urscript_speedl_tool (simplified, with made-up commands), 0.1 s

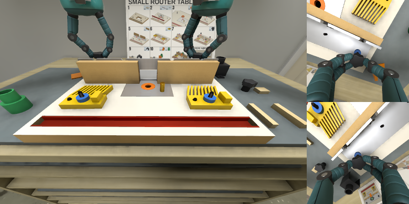R 139 74 338, 1 100 0, -75 0 66, 21, tips 0 -20 145, 12 19 146, -12 19 147. L -170 73 341, -1 100 0, -94 -1 -35, 21, tips 0 19 145, 12 -20 146, -12 -18 146. Base. Head 0 38. Camera 180, 0 62 79, 100 0 0

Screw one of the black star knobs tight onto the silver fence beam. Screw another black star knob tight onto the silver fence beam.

right: speedl(in_tool([0.000, 0.000, 0.000, 0.00, 0.00, 0.00]), a=5)
right: rq_move(241)
right: set_thumb([0.000, 0.000, 0.000])
right: set_index([0.000, 0.000, 0.000])
right: set_middle([0.000, 0.000, 0.000])
left: speedl(in_tool([0.000, 0.000, 0.000, 0.00, 0.00, 0.00]), a=5)
left: rq_move(242)
left: set_thumb([0.000, 0.000, 0.000])
left: set_index([0.000, 0.000, 0.000])
left: set_middle([0.000, 0.000, 0.000])
set_base([0.000, 0.000, 0.00])
set_head([0.00, 0.00])
